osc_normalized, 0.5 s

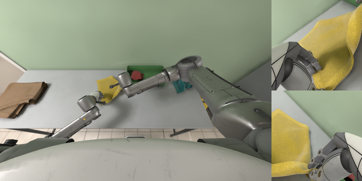R 555 109 883, -1 0 -100, 96 26 -1, 0, tips 17 39 135, 27 54 136, 7 57 136, -11 51 132. L 457 286 819, 3 1 -100, -98 -18 -3, 42, tips 14 -22 134, 25 -79 135, 7 -80 135, -12 -80 131. Base. Head 0 57. Camera 124 2 1493, 54 0 -84, 0 -100 0

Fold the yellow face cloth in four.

[0.000, 0.000, 0.000, 0.000, 0.000, 0.000, 1.00, 0.000, 0.000, 0.000, 0.000, 0.000, 0.000, 0.000, 0.000, 0.000, 0.000, 0.000, 0.000, -0.001, -0.001, -0.007, 0.000, 0.000, 0.000, 0.42, 0.011, -0.037, 0.000, -0.002, 0.034, 0.003, 0.000, 0.041, -0.001, 0.000, 0.049, 0.000, 0.000, 0.000, 0.000, 0.000, 0.000]
